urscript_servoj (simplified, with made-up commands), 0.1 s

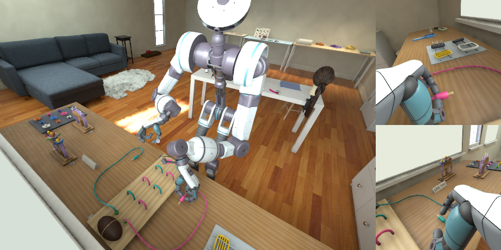R joints 17 37 -37 140 -21 -95 119, 500 -167 118, 54 30 -79, 48 -88 -1, 23, tips 24 28 133, 25 89 135, 9 54 93. L joints 28 8 -26 110 -35 -111 112, 615 178 26, 38 2 -93, 6 -100 0, 3, tips 25 -39 133, 27 -71 135, 8 -54 84. Torso joints 500. Base. Camera 1014 422 813, -69 -43 -59, -57 82 5
right: servoj([0.3011, 0.6397, -0.6532, 2.4520, -0.3657, -1.6500, 2.0693])
right: rq_move(206)
right: set_thumb([0.024, 0.028, 0.133])
right: set_index([0.025, 0.089, 0.135])
right: set_middle([0.009, 0.054, 0.093])
left: servoj([0.4961, 0.1339, -0.4612, 1.9131, -0.6037, -1.9434, 1.9629])
left: rq_move(248)
left: set_thumb([0.025, -0.039, 0.133])
left: set_index([0.027, -0.071, 0.135])
left: set_middle([0.008, -0.054, 0.084])
set_torso([0.500])
set_base([0.000, 0.000, 0.0000])

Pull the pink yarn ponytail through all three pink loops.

right: servoj([0.3019, 0.6387, -0.6541, 2.4517, -0.3665, -1.6515, 2.0684])
right: rq_move(205)
right: set_middle([0.009, 0.054, 0.094])
left: servoj([0.5111, 0.1921, -0.4672, 1.9636, -0.5154, -1.8738, 1.8266])
left: rq_move(255)
left: set_thumb([0.025, -0.042, 0.132])
left: set_index([0.027, -0.069, 0.134])
left: set_middle([0.008, -0.055, 0.082])
